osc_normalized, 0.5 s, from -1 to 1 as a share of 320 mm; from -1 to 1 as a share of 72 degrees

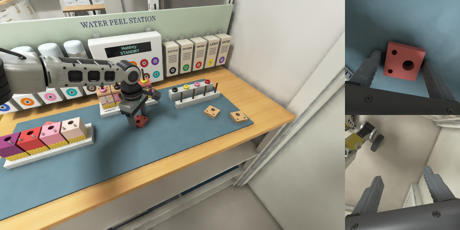R 240 -331 254, 0 0 -100, 76 -65 0, 64. L 526 108 23, 0 0 -100, -91 42 0, 67. Base. Head -3 45. Camera 121 -5 446, 71 -4 -71, -6 -100 0

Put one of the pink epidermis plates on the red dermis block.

[0.000, 0.000, 0.000, 0.000, 0.000, 0.000, -0.16, -0.004, 0.007, 0.051, 0.000, 0.001, -0.018, 0.20, 0.000, 0.000, 0.000, 0.000, 0.000]
